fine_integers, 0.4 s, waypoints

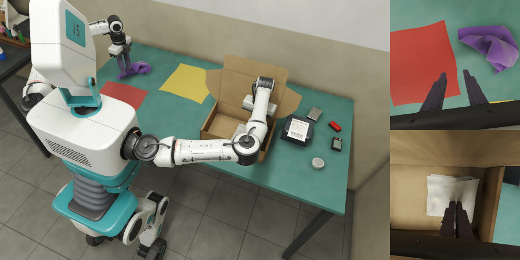R 462 -509 73, 0 0 -100, -10 -99 0, 3. L 541 209 113, 0 0 -100, 100 1 0, 39. Base. Camera -360 -579 1018, 58 25 -77, 40 -91 1
46173,-50869,7308,31335,-1567,-38,338,54072,20919,11280,22061,22350,-8,3863,0,0,0

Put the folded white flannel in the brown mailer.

46166,-48753,5461,31450,-957,-21,606,54074,20943,11284,22060,22349,-8,3863,-6,0,1
